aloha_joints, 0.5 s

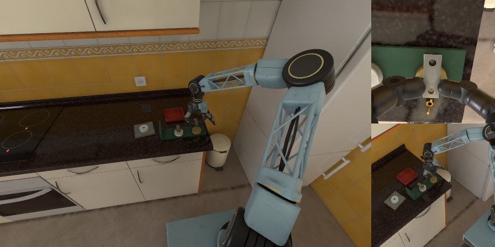R joints 43 51 63 103 127 -62 -48, 722 -2 74, 1 -2 -100, -2 -100 2, 14, tips 0 -22 159, 30 114 166, 0 16 161, -30 113 167. Torso joints 508. Camera 21 189 764, 71 -12 -70, -17 -99 0
[0.745, 0.891, 1.108, 1.792, 2.209, -1.078, -0.830, 0.09, 0.000, -0.022, 0.159, 0.030, 0.114, 0.166, 0.000, 0.016, 0.161, -0.030, 0.113, 0.167, 0.508]

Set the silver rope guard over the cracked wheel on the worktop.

[0.568, 0.994, 0.990, 1.587, 2.113, -1.160, -0.832, 0.00, 0.000, -0.011, 0.153, 0.030, 0.114, 0.166, 0.000, 0.000, 0.152, -0.030, 0.108, 0.169, 0.508]
